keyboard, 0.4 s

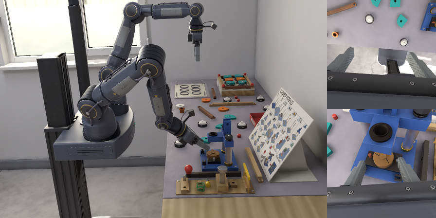R 140 676 1381, 74 64 21, 28 0 -96, 66. L 149 361 1737, 0 100 0, -4 0 -100, 110. Base. Camera 772, -2 34 94, 100 5 0

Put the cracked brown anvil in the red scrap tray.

R> d9 f6
